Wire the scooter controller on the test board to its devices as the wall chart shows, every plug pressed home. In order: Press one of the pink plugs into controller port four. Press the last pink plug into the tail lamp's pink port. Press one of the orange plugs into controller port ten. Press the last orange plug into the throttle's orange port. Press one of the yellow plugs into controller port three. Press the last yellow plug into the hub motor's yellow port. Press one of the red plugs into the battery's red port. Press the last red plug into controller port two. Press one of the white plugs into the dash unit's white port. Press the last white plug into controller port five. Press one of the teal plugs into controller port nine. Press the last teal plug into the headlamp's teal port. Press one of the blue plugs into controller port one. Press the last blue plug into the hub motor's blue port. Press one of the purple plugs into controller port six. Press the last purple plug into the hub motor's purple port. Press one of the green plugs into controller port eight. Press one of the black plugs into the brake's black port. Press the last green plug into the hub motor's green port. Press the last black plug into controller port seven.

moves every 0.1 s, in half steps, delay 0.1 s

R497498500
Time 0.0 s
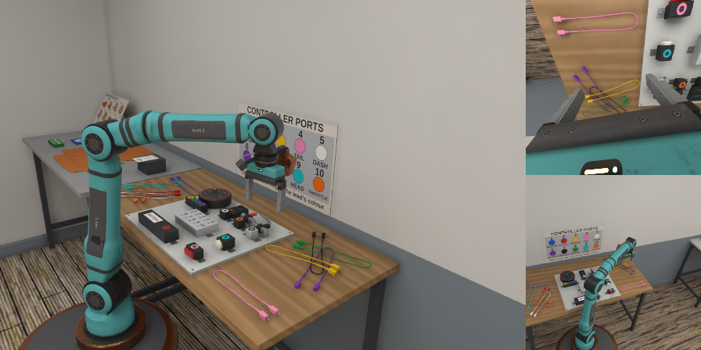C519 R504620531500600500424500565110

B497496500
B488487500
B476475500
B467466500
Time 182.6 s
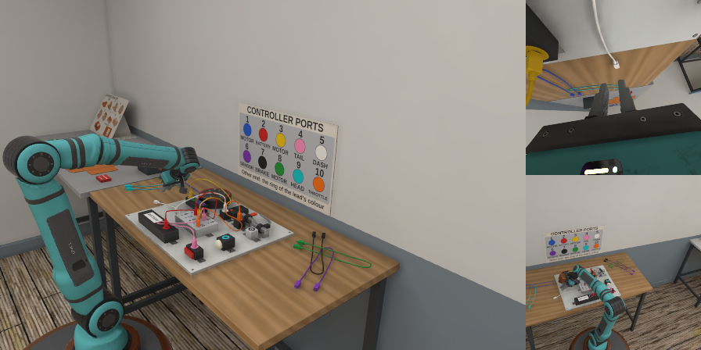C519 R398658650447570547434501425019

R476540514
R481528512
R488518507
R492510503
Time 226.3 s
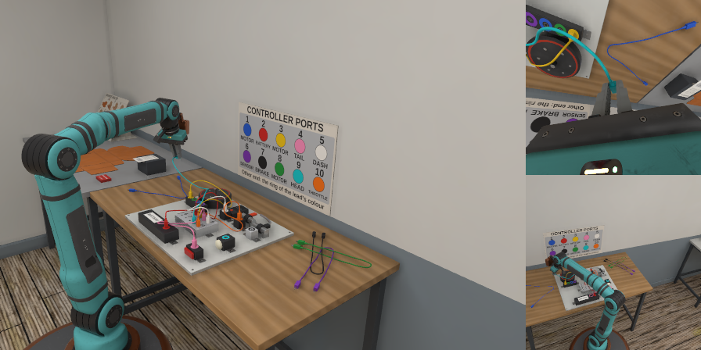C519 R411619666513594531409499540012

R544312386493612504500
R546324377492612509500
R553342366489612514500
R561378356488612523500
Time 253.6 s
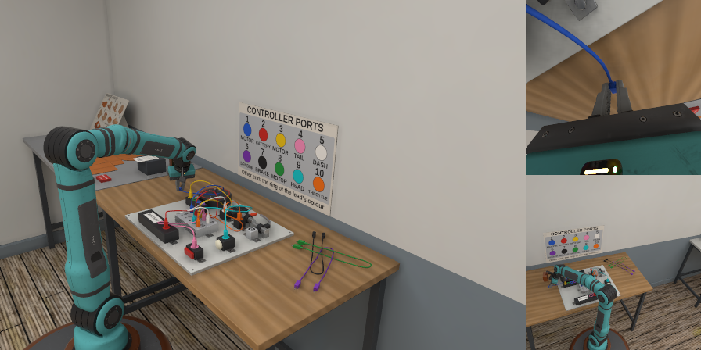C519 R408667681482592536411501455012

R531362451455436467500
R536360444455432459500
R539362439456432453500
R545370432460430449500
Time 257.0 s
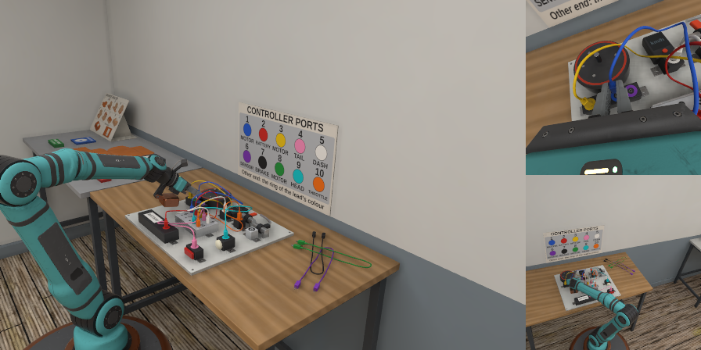C519 R436657641567560544554500416012

R495514497
R497514498
hold
hold
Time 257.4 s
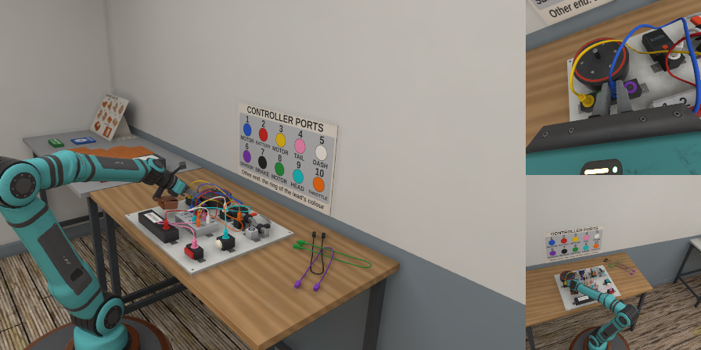C519 R435659641568559544554500416012

hold
hold
R498510499
R498514499
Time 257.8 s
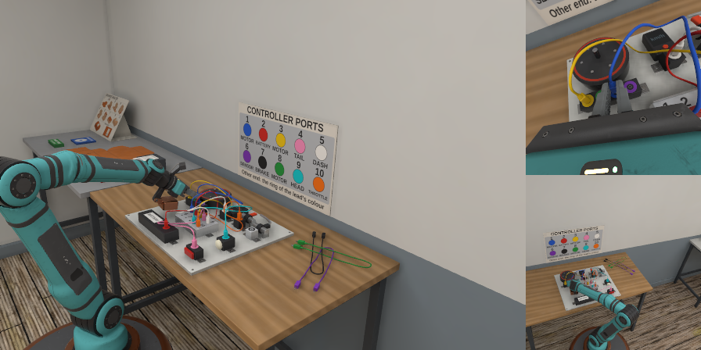C519 R435660641568558544554500416012

R498520499
R498522499
hold
hold
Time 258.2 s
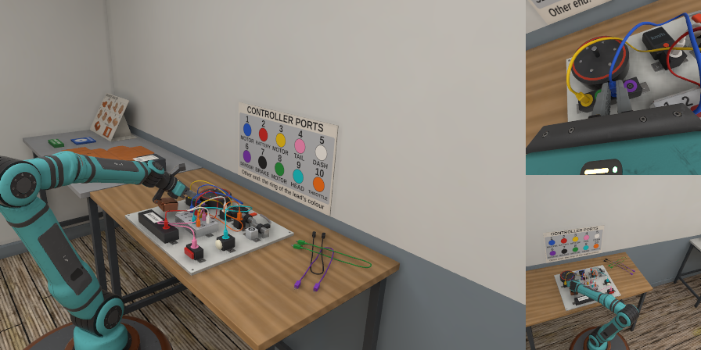C519 R435661641568558544554500416012

R498508499
R498504499
R498500499
R498496499
hold
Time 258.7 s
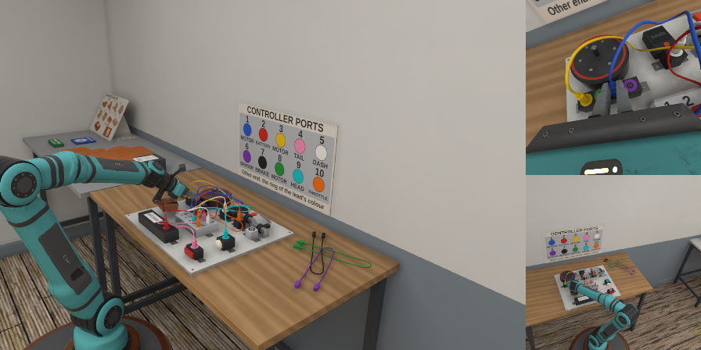C519 R435662641568558544554500416012

hold
hold
R497496498500500500510
R497496498500500500507
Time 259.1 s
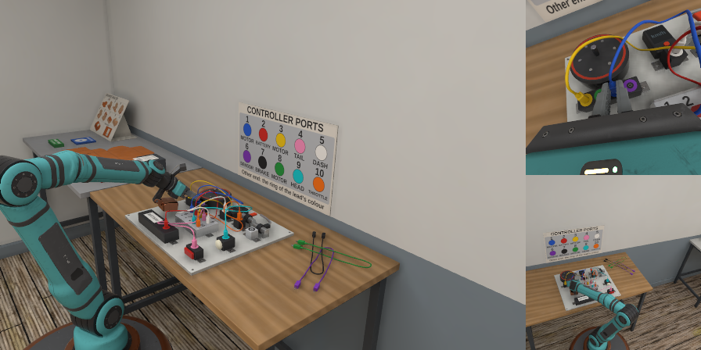C519 R435662641568559544554500416012

R498494496
R496488495
R493476493
R483454489499504502500
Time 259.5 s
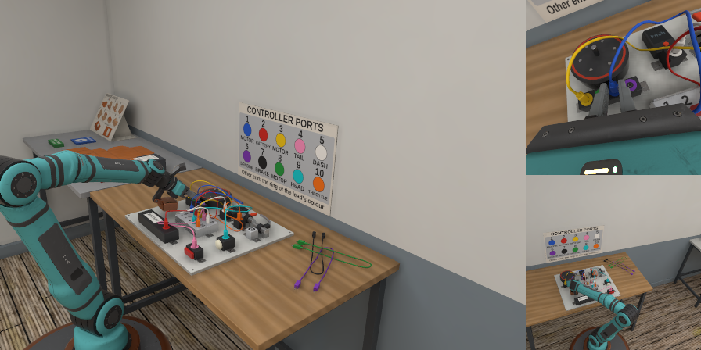C519 R435661640568559544554500416019

R476430485498512503500
R472404480497526508500
R473382479495542511500
R483368477493562519500
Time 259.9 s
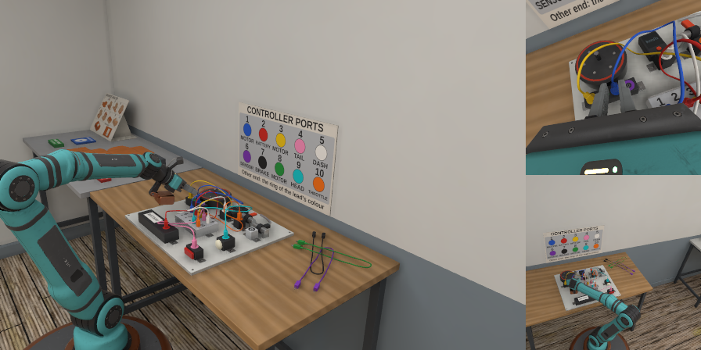C519 R432650638569561538548500412019

R498360474492580525500
R519368460494596530500
R541382448496606534500
R568408424502612535500
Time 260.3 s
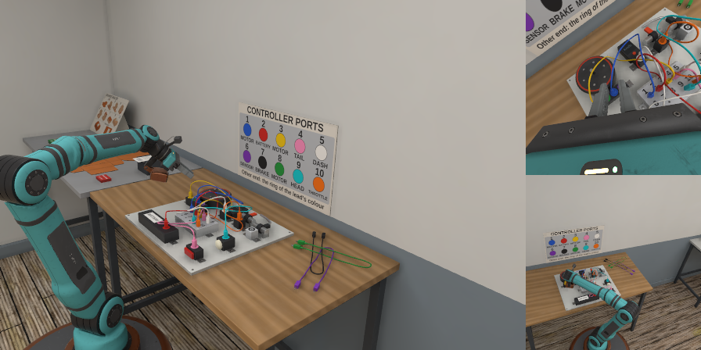C519 R431633635571570513517501401019

R589434409505614534500
R603462398510612533500
R608480393514608529500
R610492392518604527500
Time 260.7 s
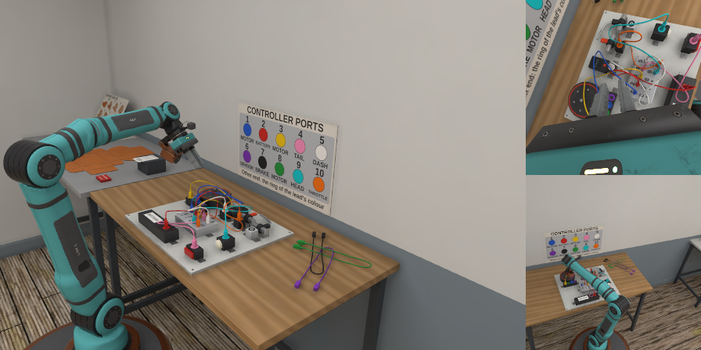C519 R445621621550583475454501411019

R611496393521602523500
R611498393523602520500
R615498391526604516500
R618500390528604513500
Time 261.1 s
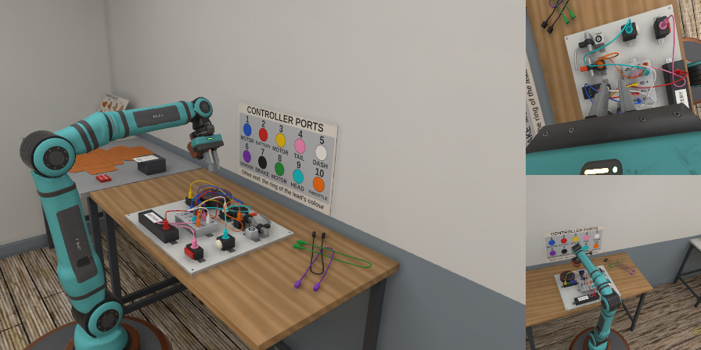C519 R459620608526591466419501441019

R620500388532606508500
R623502389533608504500
R625504385535612500500
R626512386535614495500
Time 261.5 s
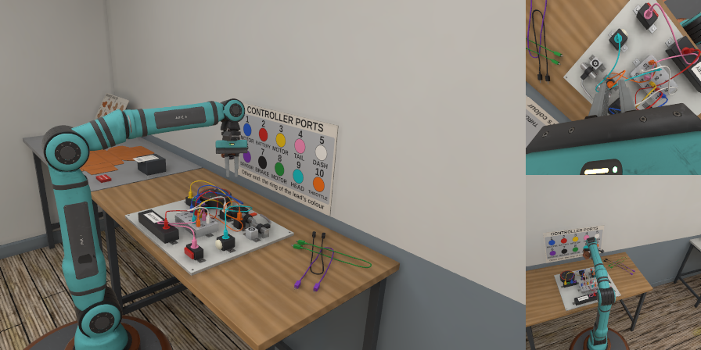C519 R479621590501597476400500499019

R626528386533614490500
R622544390531614483500
R615562395528614479500
R607572404525616475500
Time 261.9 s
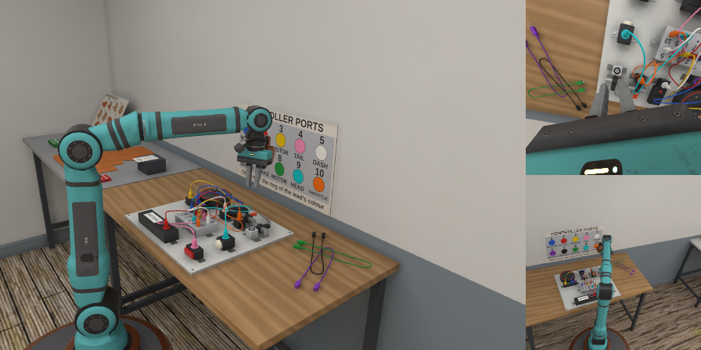C519 R496624576495600493412499548019

R597576413523616470500
R588574421518616467500
R577568430511616464500
R569562434507618463500
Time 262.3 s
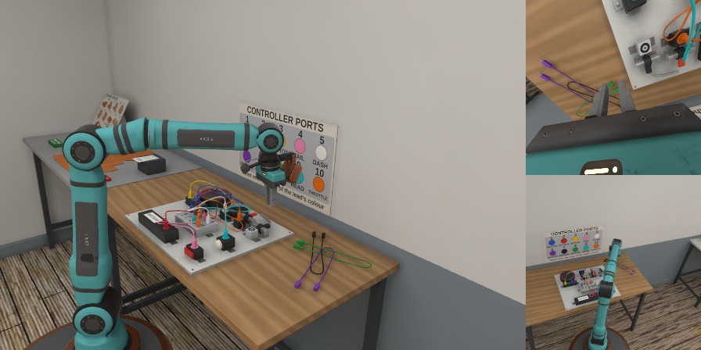C519 R511635562508600505455499589019

R564556439502618463500
R562554441496618463500
R560554442490616464500
R560552443485616466500
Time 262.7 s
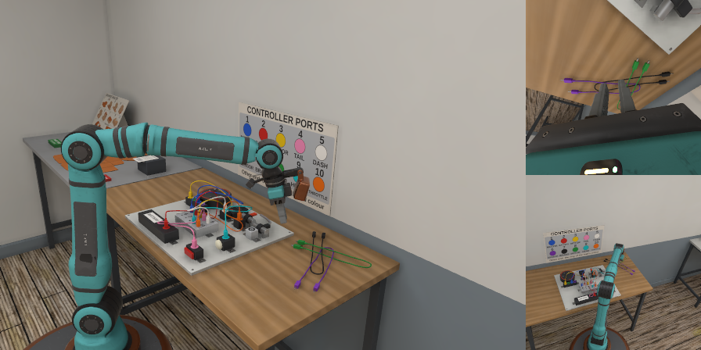C519 R522644553526596496515500599019

R561550439480616469500
R563544438476616469500
R563536437472616473500
R566528436468616478500
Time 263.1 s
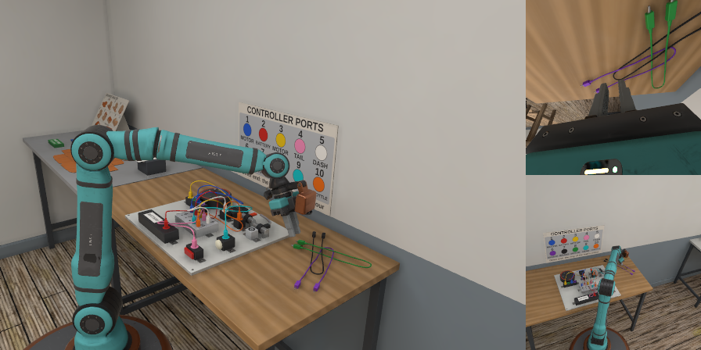C519 R532653543530589466574501568019

R566520432464616484500
R568514433462616490500
R564514434464612495500
R557516437466606499500
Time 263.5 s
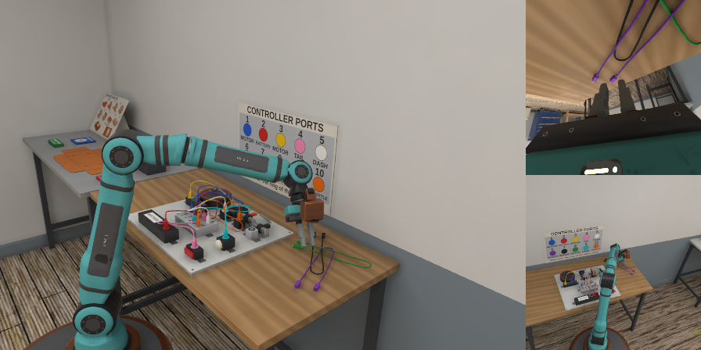C519 R541656534512581443598501521019

R542524441470588502500
R528532446476570504500
R513538453485546505500
R501538460490526503500
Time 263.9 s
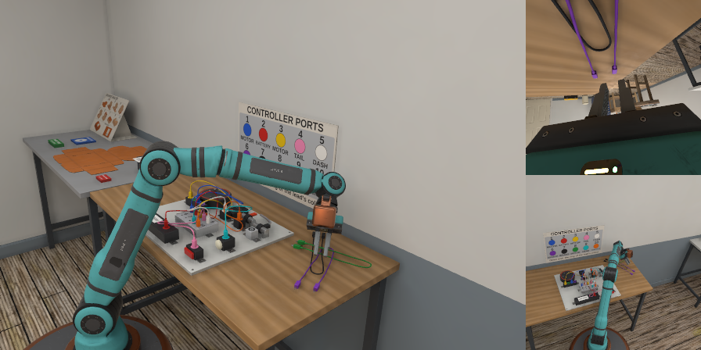C519 R549660526480571433596500472019

R493532469
R490526476
R493518483
R494512492
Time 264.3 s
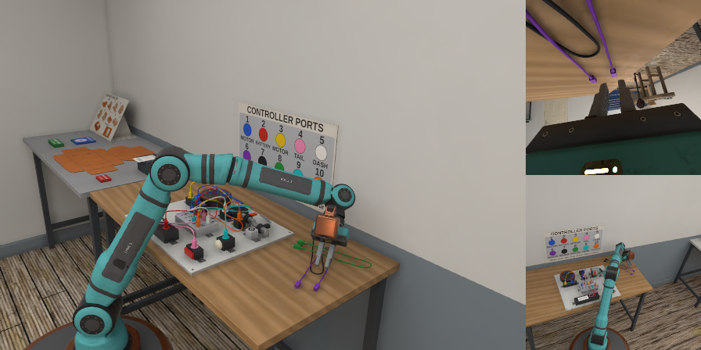C519 R549665520472568433592500462019

R496506495
hold
hold
hold
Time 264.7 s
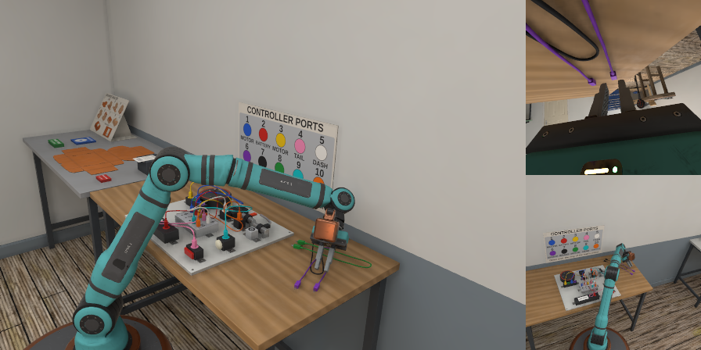C519 R548667519472568432592500462019

hold
hold
hold
R496496502
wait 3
R497498497500502500508
R494504492498504501500
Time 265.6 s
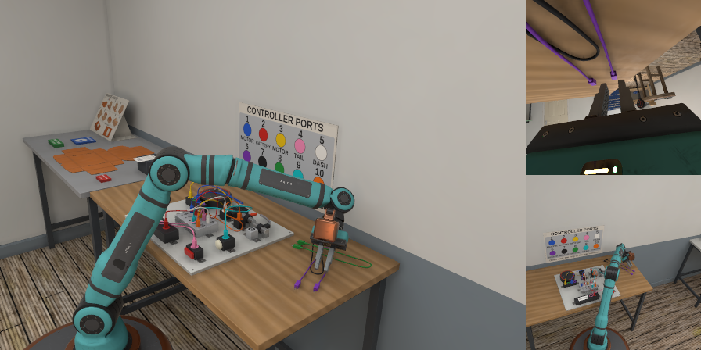C519 R548667519472568432592500462019

R492512482496504502500
R488522471496506502500
R484530463494506502500
R482532460
